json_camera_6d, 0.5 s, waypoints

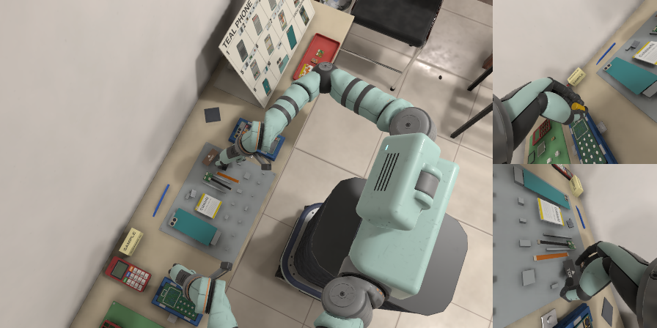R -47 -5 1280, 4 20 98, -98 21 -1, 17, tips 14 19 90, 14 61 91, 5 37 62. L -161 294 1099, 1 29 96, 90 41 -13, 5, tips 12 -30 104, 21 -48 105, 5 -47 105. Base. Camera 1257, 0 -29 -96
{"right": {"position": [-0.047, -0.005, 1.280], "rotation": [0.211, 0.955, -0.208, -0.977, 0.215, -0.007], "gripper": 0.017, "thumb": [0.014, 0.019, 0.090], "index": [0.014, 0.061, 0.091], "middle": [0.005, 0.037, 0.062]}, "left": {"position": [-0.161, 0.294, 1.099], "rotation": [0.433, -0.863, 0.262, 0.902, 0.412, -0.131], "gripper": 0.005, "thumb": [0.012, -0.030, 0.104], "index": [0.021, -0.048, 0.105], "middle": [0.005, -0.047, 0.105]}, "base": [0.000, 0.000, 0.000]}

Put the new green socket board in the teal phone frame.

{"right": {"position": [-0.107, 0.025, 1.280], "rotation": [-0.322, 0.946, -0.031, -0.942, -0.317, 0.110], "gripper": 0.017, "thumb": [0.014, 0.018, 0.090], "index": [0.014, 0.061, 0.091], "middle": [0.005, 0.037, 0.062]}, "left": {"position": [-0.161, 0.294, 1.099], "rotation": [0.433, -0.863, 0.261, 0.901, 0.412, -0.131], "gripper": 0.000, "thumb": [0.017, -0.047, 0.098], "index": [0.018, -0.034, 0.099], "middle": [0.005, -0.042, 0.103]}, "base": [0.000, 0.000, 0.000]}
